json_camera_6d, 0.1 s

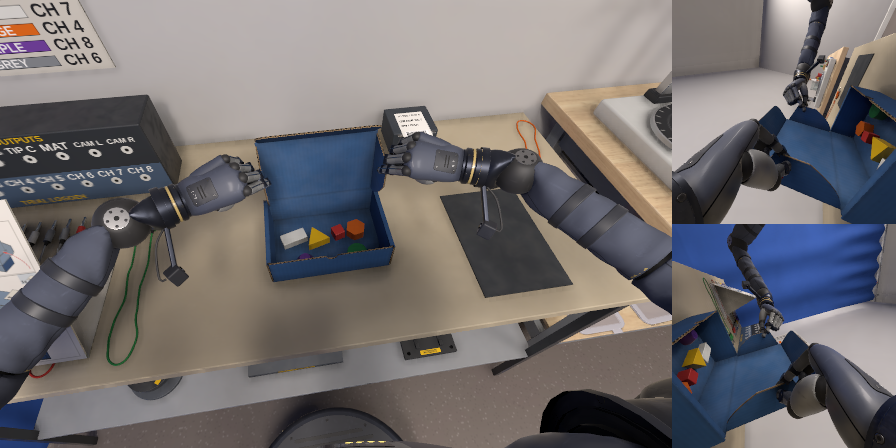R 90 -102 611, -64 -11 76, -75 -11 -65, 0, tips 11 38 122, 17 49 124, 6 45 63, -10 43 56, -22 42 51. L -135 -71 591, 43 -26 87, -81 32 49, 0, tips 13 -44 122, 17 -55 124, 7 -45 63, -10 -43 56, -22 -42 51. Camera 616, 0 -59 -81
{"right": {"position": [0.090, -0.102, 0.611], "rotation": [-0.150, 0.989, 0.014, -0.753, -0.105, -0.650], "gripper": 0.000, "thumb": [0.011, 0.038, 0.122], "index": [0.017, 0.049, 0.124], "middle": [0.006, 0.045, 0.063], "ring": [-0.010, 0.043, 0.056], "little": [-0.022, 0.042, 0.051]}, "left": {"position": [-0.135, -0.071, 0.591], "rotation": [0.407, 0.911, 0.068, -0.808, 0.325, 0.492], "gripper": 0.000, "thumb": [0.013, -0.044, 0.122], "index": [0.017, -0.055, 0.124], "middle": [0.007, -0.045, 0.063], "ring": [-0.010, -0.043, 0.056], "little": [-0.022, -0.042, 0.051]}}

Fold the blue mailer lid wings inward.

{"right": {"position": [0.084, -0.100, 0.609], "rotation": [-0.139, 0.990, 0.008, -0.737, -0.098, -0.669], "gripper": 0.000, "thumb": [0.012, 0.040, 0.121], "index": [0.017, 0.047, 0.123], "middle": [0.006, 0.045, 0.062], "ring": [-0.011, 0.043, 0.056], "little": [-0.021, 0.041, 0.051]}, "left": {"position": [-0.129, -0.071, 0.590], "rotation": [0.402, 0.914, 0.062, -0.797, 0.315, 0.515], "gripper": 0.000, "thumb": [0.014, -0.046, 0.121], "index": [0.017, -0.053, 0.123], "middle": [0.007, -0.045, 0.063], "ring": [-0.011, -0.043, 0.056], "little": [-0.021, -0.041, 0.051]}}
